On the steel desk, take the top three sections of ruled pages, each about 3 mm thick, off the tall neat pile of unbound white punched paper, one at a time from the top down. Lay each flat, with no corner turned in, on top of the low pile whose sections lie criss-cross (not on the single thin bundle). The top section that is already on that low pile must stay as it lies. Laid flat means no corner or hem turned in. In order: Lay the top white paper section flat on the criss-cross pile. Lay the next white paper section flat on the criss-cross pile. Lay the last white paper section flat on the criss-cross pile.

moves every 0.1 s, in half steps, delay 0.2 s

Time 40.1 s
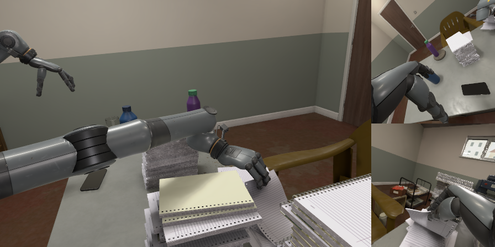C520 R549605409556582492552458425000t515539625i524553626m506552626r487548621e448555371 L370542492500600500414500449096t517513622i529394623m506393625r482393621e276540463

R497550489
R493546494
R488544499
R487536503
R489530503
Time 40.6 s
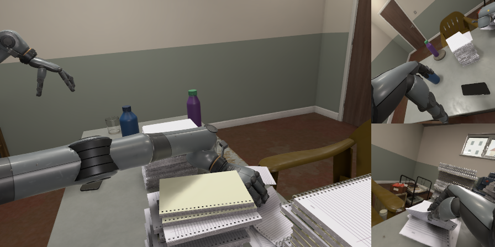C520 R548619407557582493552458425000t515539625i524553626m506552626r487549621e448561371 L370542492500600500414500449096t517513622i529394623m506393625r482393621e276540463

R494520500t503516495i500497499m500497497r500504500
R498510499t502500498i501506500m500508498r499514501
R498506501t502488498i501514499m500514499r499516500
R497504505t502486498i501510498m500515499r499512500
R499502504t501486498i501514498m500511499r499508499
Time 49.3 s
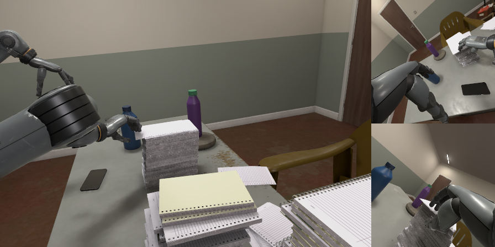C520 R443586472541574553545433559032t516523624i526571625m506571624r485571621e447530357 L370542492500600500414500449096t517513622i529394623m506393625r482393621e276540463

R525500509t500504500i500498500m500497500r500498500
R523498508t500507500i500495500m500495500r500495500
R519498507
R511498505t500505500i500495500m500495500r500495500
Rt500505500i500495500m500495500r500495500
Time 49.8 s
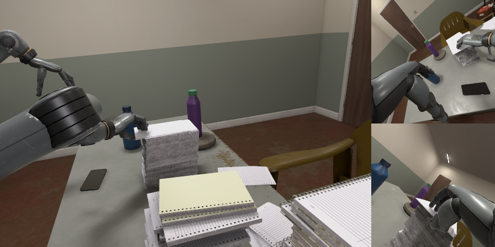C520 R449586474541575553545433559023t517528624i525567625m506567625r486567621e447531356 L370542492500600500414500449096t517513622i529394623m506393625r482393621e276540463

R500496500t500505500i500495500m500495500r500495500
Rt500505500i500495500m500495500r500495500
R500496500t500505500i500495500m500495500r500495500
R500496500t500505500i500495500m500495500r500495500
R500494500t500505500i500495500m500494500r500495500
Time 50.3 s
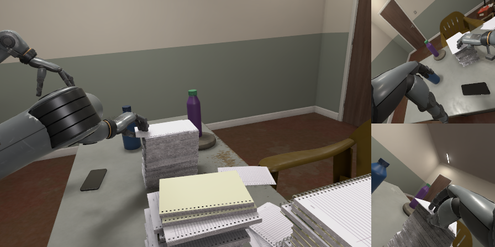C520 R449585474541575553545433559010t517534624i525560625m506560625r486560621e447531356 L370542492500600500414500449096t517513622i529394623m506393625r482393621e276540463

R500490500t500506500i499495500m500494500r500495500
R504478501t500506500i499494500m500494500r500495500
R510462501t500507499i499493499m500493499r500495500e495482488
R518444501t500508499i499492499m500493499r500495500
R523432500t501507498i500495498m500497498r500494500
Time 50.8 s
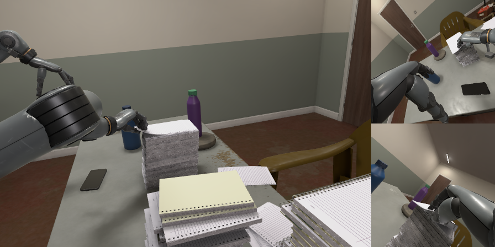C520 R451580474541574553545433559000t516538625i524556626m506554626r487553621e447529355 L370542492500600500414500449096t517513622i529394623m506393625r482393621e276540463

R533430494499508502500t502514496i499491497m500495497
R541430486501516504500t502521493i499488496m500492496
R552432477500524506500t503523492i499486495
R558438470498532506500
R563442465498536506500
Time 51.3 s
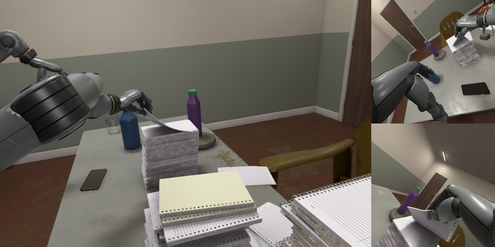C520 R463559470545576547556435552000t516539625i524553626m506553626r487547621e445524349 L370542492500600500414500449096t517513622i529394623m506393625r482393621e276540463

R566448464498536508500
R568456462500538508500e491484502
R570470461500536506500
R578484457503534505500
R588500451505534505500
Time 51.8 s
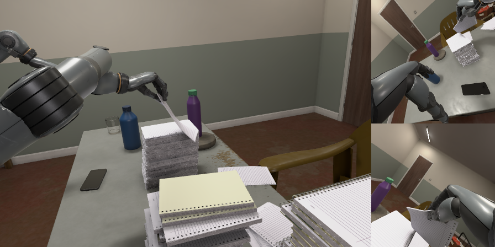C520 R479549461552579531573439532000t516539625i524554626m506553626r487547621e444521348 L370542492500600500414500449096t517513622i529394623m506393625r482393621e276540463

R590514450505532505500
R590526450505530503500
R588530451505528503500
R588532451505528503500
R588532451505530503500
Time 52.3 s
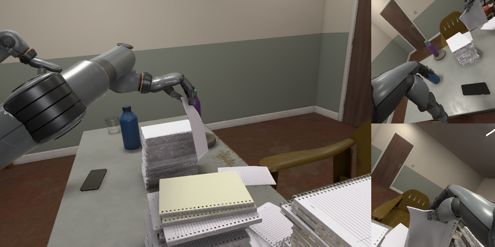C520 R504553446556581519582442506000t516539625i524554626m506552626r487547621e446525347 L370542492500600500414500449096t517513622i529394623m506393625r482393621e276540463

R588532451505530503500
R588530451507530504500e503512519
R587530453507528504500e502512523
R586530449505528503500
R583532446505530503500
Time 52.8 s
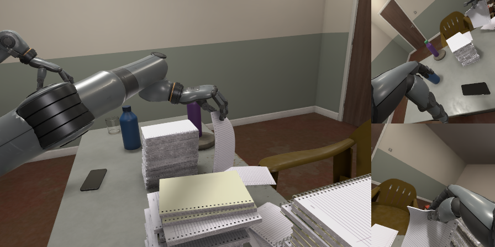C520 R529562432556583508582446479000t516539625i524554626m506552626r487547621e447529351 L370542492500600500414500449096t517513622i529394623m506393625r482393621e276540463

R577534438507532504500
R567534429510532503500
R553532419511532499500
R540532411514532495500
R532532405516532496500
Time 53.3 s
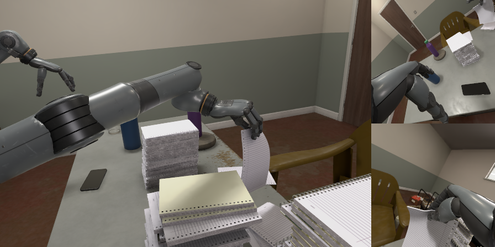C520 R548571414555584498573451452000t516539625i524553626m506552626r487547621e449535356 L370542492500600500414500449096t517513622i529394623m506393625r482393621e276540463

R525532405514530495500
R518528416511528497500
R514522431511522499500
R511516451507516498500
R506510471504510499500
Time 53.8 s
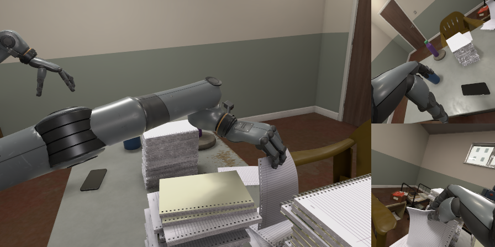C520 R555579390556582494555457429000t516539625i524553626m506552626r487547621e451539348 L370542492500600500414500449096t517513622i529394623m506393625r482393621e276540463

hold
R501500496500502500500
R500498500
hold
hold
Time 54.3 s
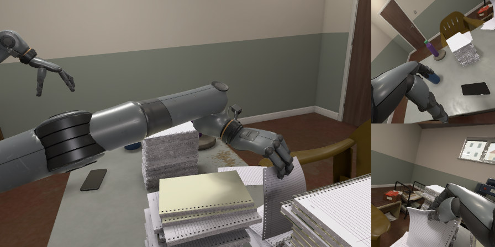C520 R556581386556582492551458425000t516539625i524553626m506552626r487547621e451539348 L370542492500600500414500449096t517513622i529394623m506393625r482393621e276540463

hold
hold
hold
hold
hold
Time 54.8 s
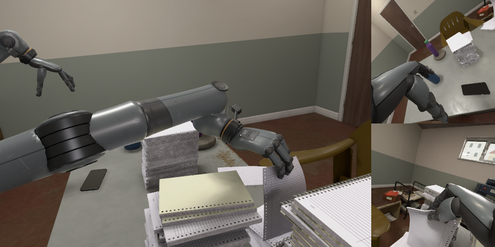C520 R556581386556582492551458425000t516539625i524553626m506552626r487547621e451539348 L370542492500600500414500449096t517513622i529394623m506393625r482393621e276540463

hold
R500502500
R499516504
R499532510
R494538531
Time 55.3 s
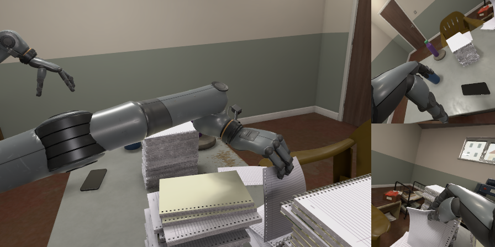C520 R556582386556582492551458425000t516539625i524553626m506552626r487547621e451540348 L370542492500600500414500449096t517513622i529394623m506393625r482393621e276540463

R484538552
R479536563
R479536563
R483538556
R488540546
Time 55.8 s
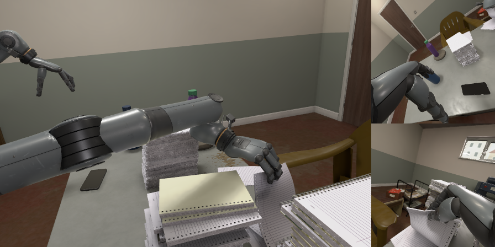C520 R552593401557582492551458425000t516539625i524553626m506552626r487547621e450546360 L370542492500600500414500449096t517513622i529394623m506393625r482393621e276540463

R489544541
R491548533
R494550515
R499550498
R499550489
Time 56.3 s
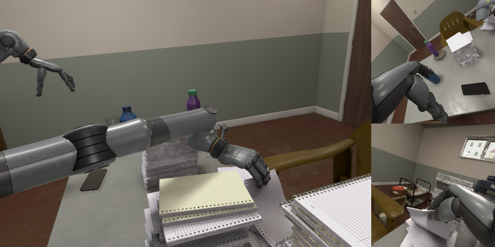C520 R549605409557582492551458425000t516539625i524553626m506552626r487547621e448555371 L370542492500600500414500449096t517513622i529394623m506393625r482393621e276540463

R497548489
R491548494
R488544499
R487538503
R489530503t503522492i499488495
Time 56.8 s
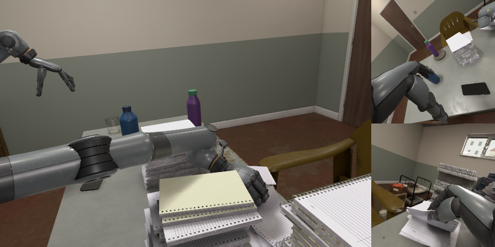C520 R548618407557582492551457425000t516539625i524553626m506552626r487548621e448561371 L370542492500600500414500449096t517513622i529394623m506393625r482393621e276540463

R494520500t502514495i500494497m500498497r500505500
R498510499t501498498i501508500m500509499r499510500
R499506502t501487499i501512499m500511498r498521502
R499504504t501485499i501514499m500514499r498517500
R499502504t501485499r499511499
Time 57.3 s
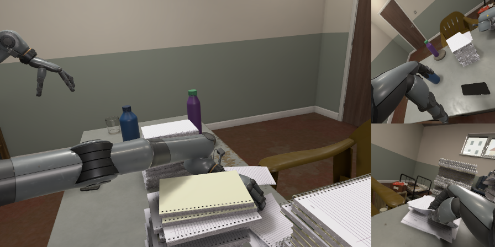C520 R546624408557582492551457425011t517534624i525561625m506561624r486562622e447563372 L370542492500600500414500449096t517513622i529394623m506393625r482393621e276540463

Rt500494500i500505500m500505500
Ri500501500
hold
R498498501t500501500
R491492512
R485486525
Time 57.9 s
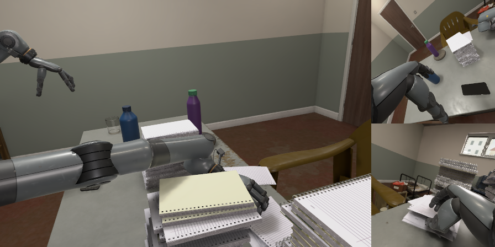C520 R546624408557582492551458425027t517525624i525569625m506568624r485568621e447564373 L370542492500600500414500449096t517513622i529394623m506393625r482393621e276540463

R479482532
R479478534499498502500
R477462533495488505500
R473444530492478506500
R469430529490470508500
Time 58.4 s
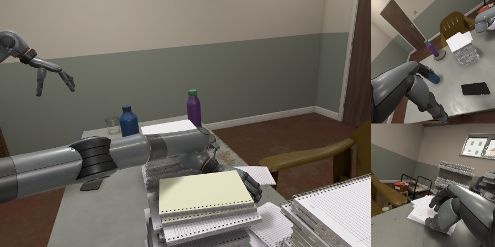C520 R542619416556583493553458427027t517525624i525569625m506568624r485568621e446559374 L370542492500600500414500449096t517513622i529394623m506393625r482393621e276540463

R469422531487468509500
R468420533487468511500
R468420535489466511500
R471428532489470510500
R474436526490474508500
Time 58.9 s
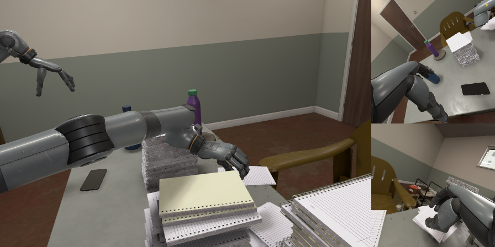C520 R533599425550587499575456450027t517525624i525569625m506568624r485568621e449542362 L370542492500600500414500449096t517513622i529394623m506393625r482393621e276540463

R483456518493480504500
R491474512497488503500
R497488505
hold
R500500500500500500500
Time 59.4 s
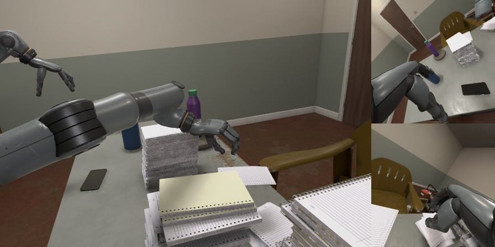C520 R528587430545589502585458468027t517525624i525569625m506568624r485568621e449536357 L370542492500600500414500449096t517513622i529394623m506393625r482393621e276540463

hold
hold
hold
hold
hold
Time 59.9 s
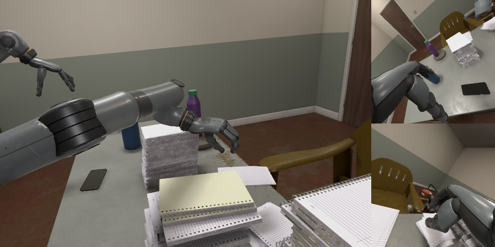C520 R528587431545589502585458468027t517525624i525569625m506568624r485568621e449536357 L370542492500600500414500449096t517513622i529394623m506393625r482393621e276540463

hold
hold
hold
hold
hold
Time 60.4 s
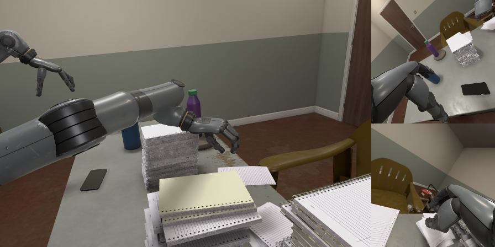C520 R528587431545589502585458468027t517525624i525569625m506568624r485568621e449536357 L370542492500600500414500449096t517513622i529394623m506393625r482393621e276540463

done
